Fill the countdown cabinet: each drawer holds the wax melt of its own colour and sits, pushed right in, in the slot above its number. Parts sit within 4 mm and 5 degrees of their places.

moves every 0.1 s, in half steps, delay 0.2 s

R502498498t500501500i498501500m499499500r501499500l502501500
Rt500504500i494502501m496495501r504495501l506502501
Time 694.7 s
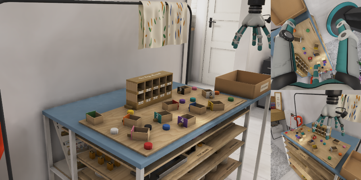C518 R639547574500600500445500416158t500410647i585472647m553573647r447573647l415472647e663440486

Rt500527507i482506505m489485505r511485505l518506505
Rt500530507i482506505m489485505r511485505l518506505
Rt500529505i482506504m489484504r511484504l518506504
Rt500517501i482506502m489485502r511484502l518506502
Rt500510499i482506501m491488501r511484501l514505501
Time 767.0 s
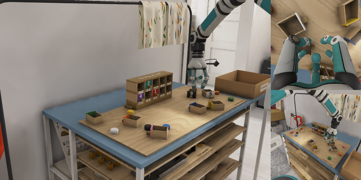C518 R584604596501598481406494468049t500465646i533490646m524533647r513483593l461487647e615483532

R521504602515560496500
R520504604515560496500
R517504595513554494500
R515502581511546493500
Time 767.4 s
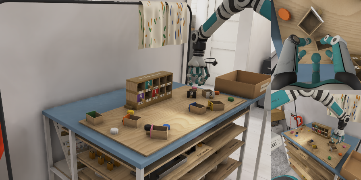C518 R587605617497599490400498506049t500465646i533490646m524533647r513483593l461487647e618492539

R512500562509536495500
R509500542506524497500
R505500523504514499500
hold
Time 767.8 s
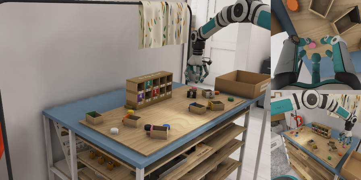C518 R591606636499600498409500542049t500465646i533490646m524533647r513483593l461487647e619510546

hold
hold
hold
hold
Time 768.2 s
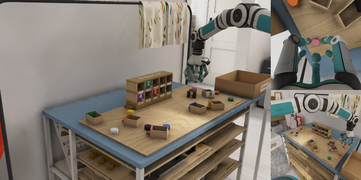C518 R591607639500600499411500546049t500465646i533490646m524533647r513483593l461487647e619511546

R500512498
R500528498
R500540498
R498544498
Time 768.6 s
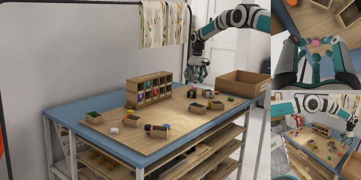C518 R591610638500600499411500545049t500465646i533490646m524533647r513483593l461487647e619514547

R500538498
R500528498
R500512498
hold
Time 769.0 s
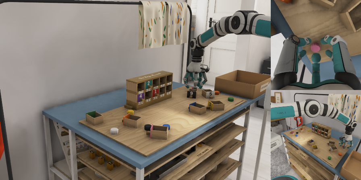C518 R591618639500600499411500545049t500465646i533490646m524533647r513483593l461487647e619520548

R500496498
hold
Rt500509500i492502501m494492500l510503500
Rt500514500m496494502l507502502
Rt500512500i492502501m496494502l507502502
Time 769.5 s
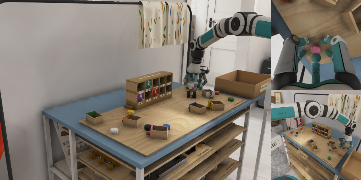C518 R591619639500600500411500545049t500465646i533490646m524533647r513483593l461487647e619520548

Rt500507500i491503499m495494501l508503501
Rm494492500l510503499
Rm493491498l511504498
Rm494491498l509503498
